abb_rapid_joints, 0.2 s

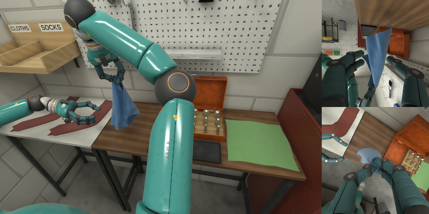R joints 155 40 -70 69 -82 110 -54, 543 -9 326, 34 -2 -94, 44 -88 18, 0, tips 0 -5 146, 12 3 147, -12 4 147. L joints 95 91 -58 106 -17 45 16, 532 129 160, 13 -95 -29, 99 13 1, 50, tips 0 34 146, 12 -33 147, -12 -33 147. Torso joints 318. Base. Camera 45 -280 596, 78 18 -61, 17 -98 -7
T_ROB_R: MoveAbsJ [154.6,40.4,-69.9,68.7,-81.5,109.5,-54.2], vmax, fine, tool0;
T_ROB_R: g_MoveTo 0.0;
T_ROB_R: Set_thumb [0.0,-5.1,146.4];
T_ROB_R: Set_index [11.5,3.0,147.2];
T_ROB_R: Set_middle [-11.5,3.6,146.7];
T_ROB_L: MoveAbsJ [94.7,91.0,-57.9,105.9,-16.9,45.2,15.9], vmax, fine, tool0;
T_ROB_L: g_MoveTo 50.0;
T_ROB_L: Set_thumb [0.0,34.1,145.6];
T_ROB_L: Set_index [11.5,-33.0,146.7];
T_ROB_L: Set_middle [-11.5,-33.0,146.8];
Set_torso [318.2];
Set_base [0.0,0.0,0.0];

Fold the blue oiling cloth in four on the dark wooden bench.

T_ROB_R: MoveAbsJ [155.2,38.0,-71.7,64.3,-82.8,110.4,-50.2], vmax, fine, tool0;
T_ROB_R: g_MoveTo 0.2;
T_ROB_R: Set_thumb [0.0,16.6,134.4];
T_ROB_R: Set_index [11.5,-13.3,138.5];
T_ROB_R: Set_middle [-11.5,-11.6,139.2];
T_ROB_L: MoveAbsJ [93.5,93.9,-57.5,112.2,-16.3,36.3,17.7], vmax, fine, tool0;
T_ROB_L: g_MoveTo 50.3;
T_ROB_L: Set_thumb [0.0,33.9,145.6];
T_ROB_L: Set_index [11.5,-32.9,147.0];
T_ROB_L: Set_middle [-11.5,-33.0,147.0];
Set_base [0.1,0.0,0.0];
